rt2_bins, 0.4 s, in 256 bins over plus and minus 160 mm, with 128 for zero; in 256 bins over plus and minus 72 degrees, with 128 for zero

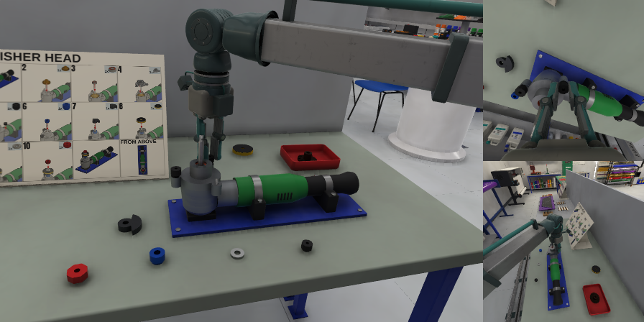R 739 -602 122, 0 0 -100, -89 -45 0, 18. Base. Camera 846 -4 403, -25 -86 -44, -97 25 7

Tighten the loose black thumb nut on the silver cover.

0 128 128 128 128 128 41 217 128 128 128
